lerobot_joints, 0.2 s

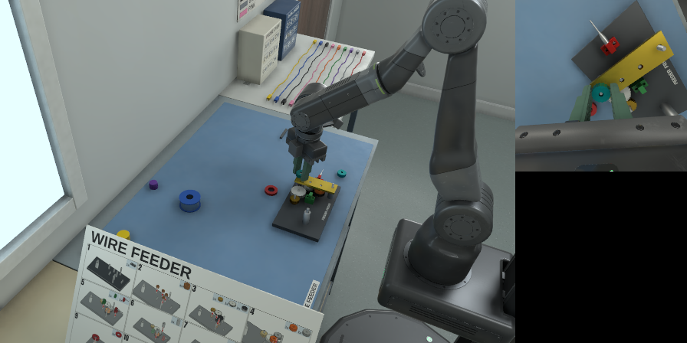R joints 0 28 104 0 48 123, 456 -67 924, 1 0 -100, -83 56 0, 25. Torso joints 440. Base. Camera 253 843 1688, 26 -72 -64, -92 -39 7
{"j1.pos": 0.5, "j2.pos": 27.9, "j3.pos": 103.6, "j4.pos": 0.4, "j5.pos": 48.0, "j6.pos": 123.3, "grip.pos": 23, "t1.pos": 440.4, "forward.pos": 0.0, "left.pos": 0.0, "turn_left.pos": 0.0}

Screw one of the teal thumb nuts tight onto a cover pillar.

{"j1.pos": 0.6, "j2.pos": 28.0, "j3.pos": 103.5, "j4.pos": 0.6, "j5.pos": 48.3, "j6.pos": 150.5, "grip.pos": 32, "t1.pos": 440.4, "forward.pos": 0.1, "left.pos": -0.1, "turn_left.pos": 0.0}
